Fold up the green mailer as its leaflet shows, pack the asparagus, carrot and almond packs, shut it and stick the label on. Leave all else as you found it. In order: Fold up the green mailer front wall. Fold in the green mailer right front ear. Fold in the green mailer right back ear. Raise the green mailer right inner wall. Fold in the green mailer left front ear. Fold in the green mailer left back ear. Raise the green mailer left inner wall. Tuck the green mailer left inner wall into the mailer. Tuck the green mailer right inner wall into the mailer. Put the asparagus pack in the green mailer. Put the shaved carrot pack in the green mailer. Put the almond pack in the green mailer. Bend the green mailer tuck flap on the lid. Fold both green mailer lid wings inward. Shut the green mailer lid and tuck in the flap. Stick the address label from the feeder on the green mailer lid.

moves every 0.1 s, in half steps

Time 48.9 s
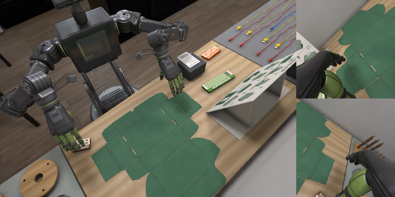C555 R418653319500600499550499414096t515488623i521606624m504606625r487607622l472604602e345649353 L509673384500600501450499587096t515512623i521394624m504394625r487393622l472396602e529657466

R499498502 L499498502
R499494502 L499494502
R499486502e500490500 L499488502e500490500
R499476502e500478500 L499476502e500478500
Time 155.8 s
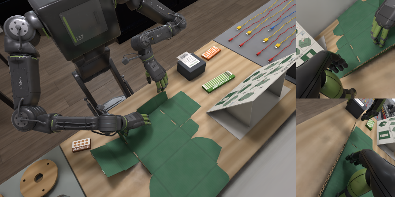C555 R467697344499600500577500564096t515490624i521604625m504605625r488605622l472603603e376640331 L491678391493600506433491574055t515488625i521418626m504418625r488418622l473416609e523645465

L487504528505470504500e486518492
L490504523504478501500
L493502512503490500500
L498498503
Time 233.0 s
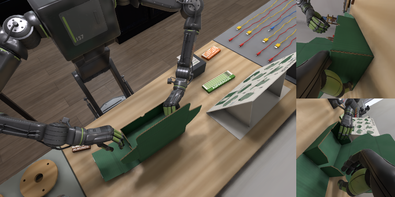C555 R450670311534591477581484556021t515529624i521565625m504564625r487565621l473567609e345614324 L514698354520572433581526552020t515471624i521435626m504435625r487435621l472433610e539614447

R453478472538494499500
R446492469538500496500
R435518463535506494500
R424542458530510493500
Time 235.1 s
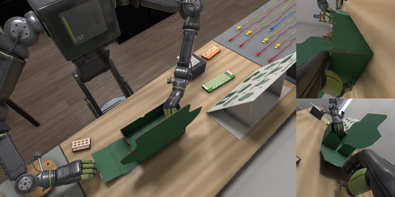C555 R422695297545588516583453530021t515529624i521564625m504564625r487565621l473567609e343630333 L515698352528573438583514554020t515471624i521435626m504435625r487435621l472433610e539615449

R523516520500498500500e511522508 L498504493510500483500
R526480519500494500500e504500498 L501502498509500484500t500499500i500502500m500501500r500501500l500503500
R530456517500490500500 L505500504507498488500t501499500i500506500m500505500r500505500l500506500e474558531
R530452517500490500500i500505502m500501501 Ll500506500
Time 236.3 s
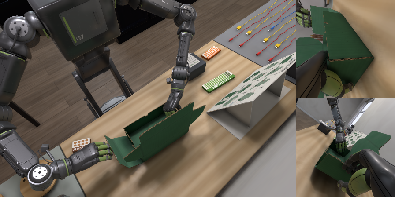C555 R441674307540588526574453548030t515526624i521573626m504569625r487568622l473570609e351628328 L517699352536574444583502556008t514472625i521451625m504447625r487450622l472449609e534630457

R529484522t500494500m500507500r500505500l500505500 Lt504466487i498514493m501506496r501505498
R525484519t500497500i500497499m500505500r500502500l500502500e509494494 Lt504467487i499514493r502506497l501502500
R523488520499498502500t500494500i500500499m500509500r500506500l500506500e510492493 Lt504467487i497515493m500505498r502507497l501502499
R521492519498500503500t500498500i500498500m500505500r500502500l500502500
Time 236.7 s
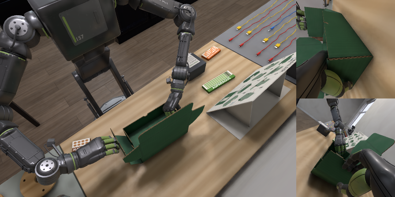C555 R447672310539588526574453549038t515522624i521573625m504576625r487573622l473575610e353627327 L516699352536574443583501555004t514469624i519451624m504450623r487450622l472449609e534630457

R522496517498500503500t500494500i500504500m500508500r500506500l500506500 Ll501503499
R521496516498500503500t500498500i500501500m500504500r500502500l500502500 Ll501502499
R521496516498500503500t500493500i500506500m500507500r500506500l500507500
R521498516498500503500t500498500i500502500m500502500r500502500l500502500
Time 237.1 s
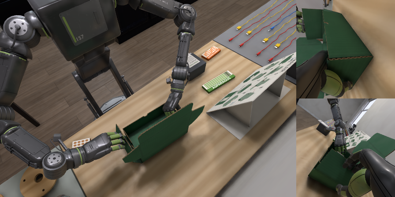C555 R451671313537590524575456549049t515517624i521577625m504583625r487578622l473580610e354627326 L516699352536574443583501555004t514469624i520451625m504450623r487450622l472449609e534630457

R518500516498500503500t500493500i500507500m500507499r500507500l500506500
R518502516498500503500t500498500i500502500m500502500r500502500l500502500
R521504516498500503500t500493500i500507500m500507500r500507500l500504500
R524506518496500505500t500498500i500502500m500502500r500502500l500503500
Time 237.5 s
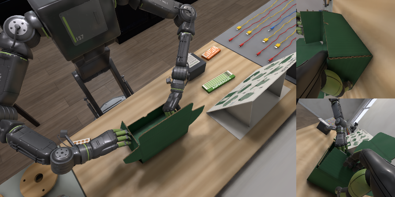C555 R456673317535591523576459550059t515512624i521583626m504588625r487583622l473584610e357628326 L516699352536574443583502555004t514469624i520451625m504450623r487450622l472449609e534630457

R526510519495500506500t500493500i500507500m500507500r500507500l500504500
R527514521495500506500t500498500i500502500m500502500r500502500l500504499
R526516519494500508500t500493500i500506500m501507500r500506500l500504499
R521518516493500510500t500497500i500502500m501504500r500502500
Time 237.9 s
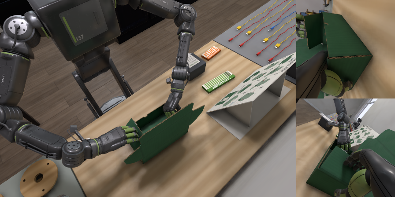C555 R461676320529594519579465551068t515506625i521587626m504591625r487588622l473590609e361629325 L516699352536574443583502555004t514469624i520451625m504450623r487450622l472449609e534630457

R515526514493500510500i500503500r500502500l500501500e522498494
R512534511494500508500t500501500i500501500m500503501r500499500e522502497
R508530509t500502500i500498500m500495501r500498500l500498501
R507518508500500500500t500503500i500496500r500496500l500497500
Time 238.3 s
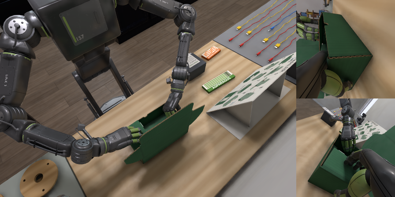C555 R464682322525595516580470552069t515506625i521587626m504592625r487588622l473589609e365629324 L516699352536574443583502555004t514469624i520451625m504450623r487450622l472449609e534630457

R504510505502500497500t500504500i500496500m500490500r500496500l500496500
R504508505504500495500t500504500i500495500m500494500r500496500l500496500
R504508505t500504500i500495500r500496500l500497500
R502510504498500503500t500504500i500495500m500495500r500496500l500496500
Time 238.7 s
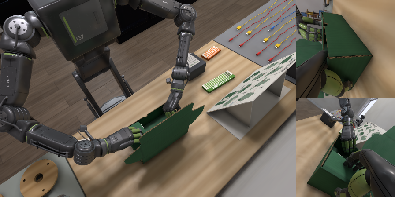C555 R465684323527595518579467552059t515511625i521583625m504586625r487583622l473584609e367631326 L516699352536574443583502555004t514469624i520451625m504450623r487450622l472449609e534630457

R500512503493500510500t500504500i500495500m500495500r500495500l500496500
R499512502489500514500t500504500i500495500m500494500r500495500l499496500
R499512502491500516500t500504500i500495500m500495500r500495500l499496500
R499508502492500514500t500504500i500501500m500501500r500496500l500496500
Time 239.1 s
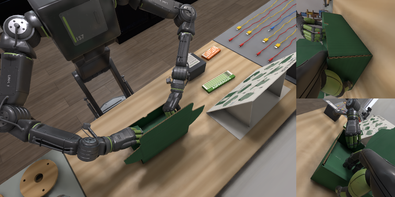C555 R465687323517598512582479553049t515515625i521578625m504581625r487577622l472579609e369630324 L516699352536574443583502555004t514469624i520451625m504450623r487450622l472449609e534630457

R497508500489500514500t500504500i500502500m500502500r500496500l500496500
R496512499488498516500t500504500r500496500l500496500
R496516499487500518500t500504500r500499500l500496500
R498520499486500519500t500504500l500498500
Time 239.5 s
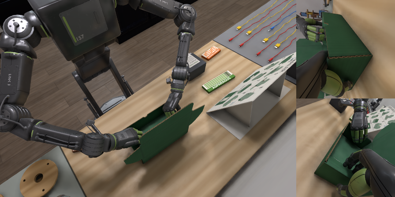C555 R464690322506600502583494555047t515520625i521580625m504583625r487576622l472574609e372627323 L516699352536574443583502555004t514469624i520451625m504450623r487450622l472449609e534630457

R502522497481500518500t500507499i500495500m500497500l500503500
R508524493475500516500r500499500e532482491
R508526493472498514500t500505499i500494500m500496500l500502500
R504530498472498514500t500504499i500495499m500497499l500498500
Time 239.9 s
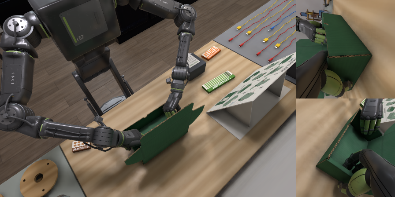C555 R466696320494598484582514555037t515526624i521577626m504580625r487575622l472577609e378624321 L516699352536574443583502555004t514469624i520451625m504449624r487450622l472449609e534630457

R499522502478498509500i500495499m500497499r500499500
R497508500t500503500m500497500r500499500l500497500
R494500498499500502500i500497500
R491500498r500499500 Lt504469487r501508496l502502499
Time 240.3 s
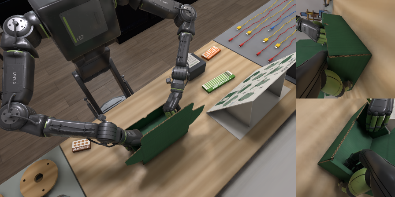C555 R466698320491597477582520554032t515529623i521575625m504577625r487575622l472574609e380624321 L516699352536574444583502555004t514469624i520450625m504449624r487450622l472449609e534630457

R490500497i500496500r500499500
Rr500499500
R490502497r500499500
R490502497
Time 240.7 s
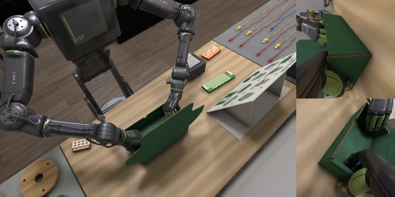C555 R465698319491597477582520554032t515530623i521576625m504577625r487574622l472574609e380623321 L516699352536574443583502555004t514469624i520450625m504449624r486450622l472449609e534630457

R490502497
R491502498499500502500 Li499517492r503509496l501501500
hold
R492502497
Lt503470487i497515492l500502499
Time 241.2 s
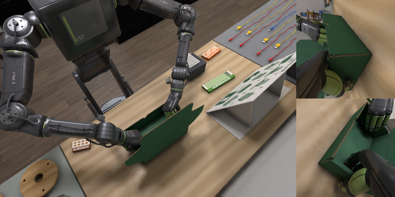C555 R465698319491597477582520554033t515530623i521576625m504577625r487574622l472574609e379623321 L516699351536574443583502555004t515468624i523450625m504449624r487450623l473449609e534630457

hold
hold
Li495514493r502509495
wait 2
Li492512494r501508496
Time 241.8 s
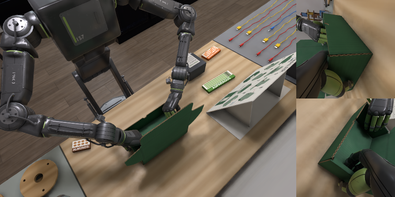C555 R465698319491597477582520554033t515530623i521576625m504577625r487574622l472574609e379623321 L516699351536574443583502555004t516469624i527451625m504450624r488450622l473449609e533630457

L502500504500500500500
Li494515493l501502500
Lt503471488i500518491m500506497r502509495l502502499
hold
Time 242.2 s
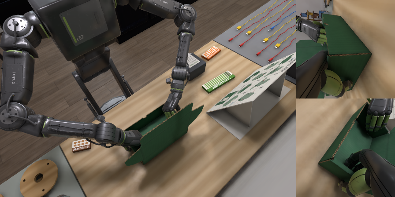C555 R465698319491597477582520554032t515530623i521576625m504577625r487574622l472574609e379623321 L516699351536574443584502555004t515468624i521450625m504449624r486450622l473449609e534630457

hold
Lt502471488i498517492l500501500
L502498504
R494502501
R496502502
Rr500498499
R499500502
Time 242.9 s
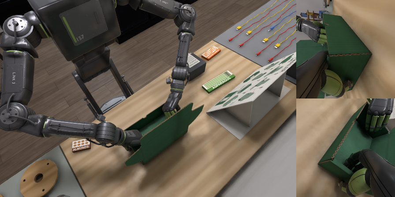C555 R465698319491597477582520554032t515530623i521576625m504577625r487574622l472574609e380623321 L516699351536574443584502555004t515468624i522450625m503449624r486450622l473449609e534630457

R500500503 Lt501471488i497516492m501506497l501502499
hold
R498500503499500502500t500502500i500495500m500498500l500498500
R498502503496500505500
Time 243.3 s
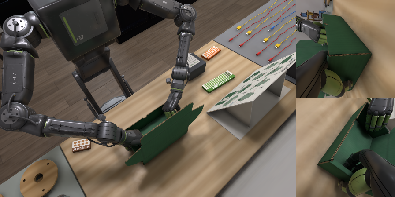C555 R465698320491597476582521554030t515530623i521574625m504576625r487573621l472573609e380623321 L516699352536574443584502555004t515468624i522450625m504449624r486450622l473449609e534630457

R498502503497500508500i500495500l500498500
R494502501498500506500t500502499
R491502498500500500500
R488498496502500497500
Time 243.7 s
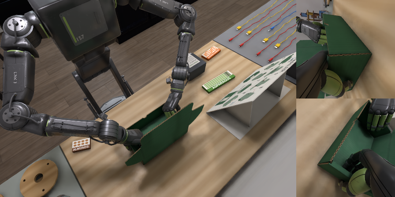C555 R466698320488596475581524553029t515530623i521574626m504575625r487573621l472571609e381623321 L516699352536574443584502555004t515468624i522450625m504449624r486450622l473449609e534630457

R486498495502500497500i500495499m500499499
R486498495502500497500
Lt500471489i498517492r503509495l500502500
Rm500498500
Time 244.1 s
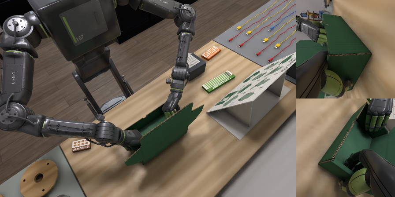C555 R465697319491597477582520554029t515532623i521576626m504576625r487573621l472571609e379623321 L516699351536574443584502555004t515468624i521450625m504449624r487450622l473449609e534630457

R492500497r501500500
hold
Li500518491r501509495l501503499
hold
hold
hold
hold
hold
hold
hold
hold
hold
hold
hold
Lt499472488m501507496l501503499
hold
hold
hold
hold
hold
hold
hold
hold
hold
hold
hold
hold
hold
hold
hold
hold
Lt499472489r502508496l502503499
hold
hold
hold
hold
hold
hold
hold
hold
hold
hold
hold
hold
hold
hold
hold
hold
hold
Lt498472489l502504498
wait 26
Lt497473489r502507497
hold
hold
hold
hold
hold
hold
